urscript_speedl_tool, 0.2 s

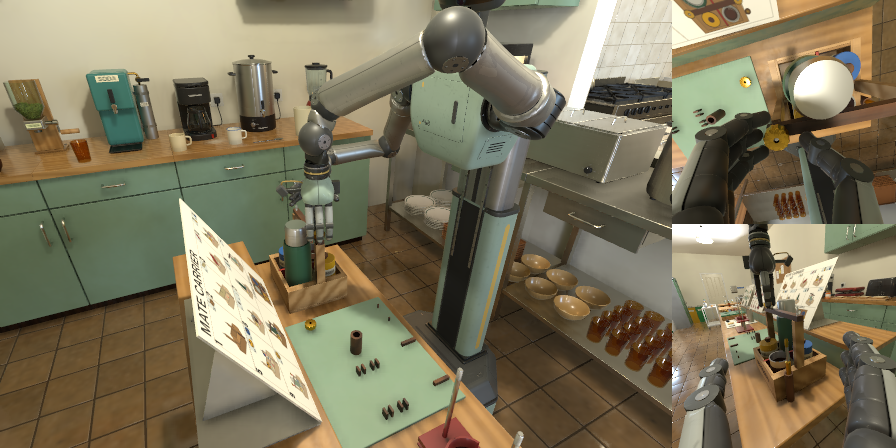R -74 494 1083, -8 3 -100, -100 1 8, 126, tips 0 -75 145, 23 74 147, 0 74 147, -23 74 147. L -45 450 789, 0 100 0, -11 0 99, 41, tips 0 27 145, 23 -24 146, 0 -32 147, -23 -24 146. Base. Camera 682, 0 48 88, 100 0 0

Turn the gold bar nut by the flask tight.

speedl(in_tool([0.000, 0.000, 0.000, 0.00, 0.00, 0.00]), a=5) # right
rq_move(0) # right
set_thumb([0.000, 0.000, 0.000]) # right
set_index([0.000, 0.000, 0.000]) # right
set_middle([0.000, 0.000, 0.000]) # right
set_ring([0.000, 0.000, 0.000]) # right
speedl(in_tool([0.000, 0.000, 0.000, 0.00, 0.00, 0.00]), a=5) # left
rq_move(179) # left
set_thumb([0.000, 0.000, 0.000]) # left
set_index([0.000, 0.000, 0.000]) # left
set_middle([0.000, 0.015, 0.000]) # left
set_ring([0.000, 0.000, 0.000]) # left
set_base([0.000, 0.000, 0.00])
